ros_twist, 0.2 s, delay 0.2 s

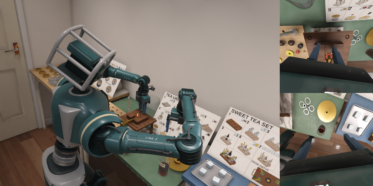R 439 -233 286, 0 1 -100, 67 -74 0, 110. L 466 148 194, 3 0 -100, -5 -100 0, 40. Base. Camera -192 -808 907, 49 74 -45, 85 -52 7

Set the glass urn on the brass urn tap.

right_twist: {linear: {x: 0.000, y: 0.000, z: 0.000}, angular: {x: 0.00, y: 0.00, z: 0.00}}
right_gripper: {position: 0.110}
left_twist: {linear: {x: 0.100, y: 0.060, z: -0.001}, angular: {x: -0.01, y: -0.10, z: -0.67}}
left_gripper: {position: 0.040}
cmd_vel: {linear: {x: 0.000, y: 0.000}, angular: {z: 0.00}}
